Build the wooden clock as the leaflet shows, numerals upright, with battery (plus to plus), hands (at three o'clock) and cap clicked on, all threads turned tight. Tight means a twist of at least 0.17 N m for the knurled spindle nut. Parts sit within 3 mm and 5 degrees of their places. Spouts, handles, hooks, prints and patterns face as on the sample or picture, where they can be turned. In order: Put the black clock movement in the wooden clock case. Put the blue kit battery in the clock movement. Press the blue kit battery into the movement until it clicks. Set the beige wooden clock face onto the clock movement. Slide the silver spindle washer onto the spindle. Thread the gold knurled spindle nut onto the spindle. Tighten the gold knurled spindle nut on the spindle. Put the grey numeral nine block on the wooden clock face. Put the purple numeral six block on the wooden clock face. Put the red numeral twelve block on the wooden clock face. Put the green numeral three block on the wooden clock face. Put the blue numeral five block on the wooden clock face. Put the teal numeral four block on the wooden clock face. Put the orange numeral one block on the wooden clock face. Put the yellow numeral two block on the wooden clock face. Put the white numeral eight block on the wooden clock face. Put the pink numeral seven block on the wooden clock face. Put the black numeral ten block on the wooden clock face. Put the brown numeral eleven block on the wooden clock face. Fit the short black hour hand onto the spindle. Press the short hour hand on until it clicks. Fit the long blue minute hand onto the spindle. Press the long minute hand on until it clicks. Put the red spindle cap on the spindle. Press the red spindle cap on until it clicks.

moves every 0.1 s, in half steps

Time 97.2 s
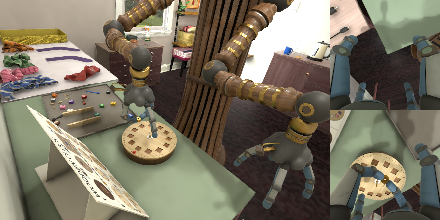C533 R484626414500600501569500573017t500482662i616500677m500519662r384500676e439552508 L603625350500600500413500550196t500610679i610500679m500390679r390500679e564573445

R555514469498412499500
R548518471498420499500
R541516476498432499500
R529510485498452499500
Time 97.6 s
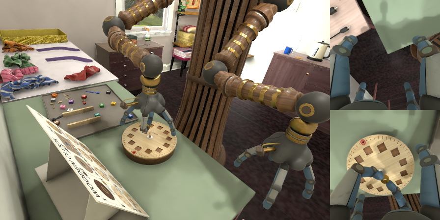C533 R495630407500600501513499599017t500482662i616500677m500519662r384500676e443547496 L603626349500600500413500550196t500610679i610500679m500390679r390500679e564573445

R516504492498474499500
R507502498500488500500
Rm501494497r501500501
hold
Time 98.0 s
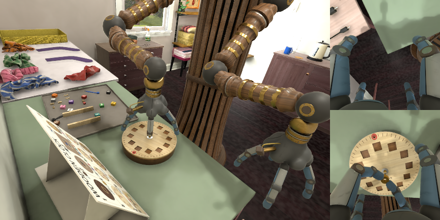C533 R497631406500600501500499600017t500482662i616500677m500519662r384500676e444546494 L603626350500600500413500550196t500610679i610500679m500390679r390500679e564573445

R500498503498502499500
hold
Rm501492496
hold
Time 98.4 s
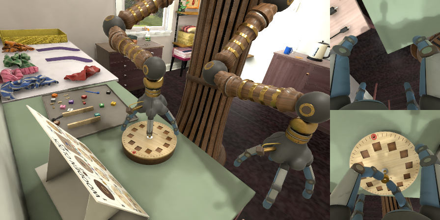C533 R497631406500600500501500600017t500482662i616500677m500519663r385500677e444547494 L603626350500600500413500550196t500610679i610500679m500390679r390500679e564573445

hold
hold
hold
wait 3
R500504503t500504498m500494496
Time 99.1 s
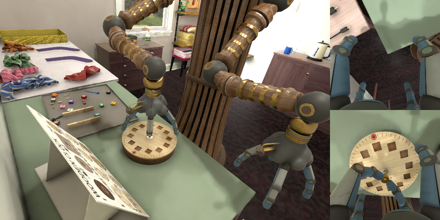C533 R497631406500600500501500600017t500482662i616500677m500519663r385500677e444547495 L603626349500600500413500550196t500610679i610500679m500390679r390500679e564573445

R499510502t500503498i501500499m500495497r499500499
R500516500t500502498i504500498m500496497r496500498
R502520501i507500497m500497498r493500497
R500522503t500502499i509500496r491500496
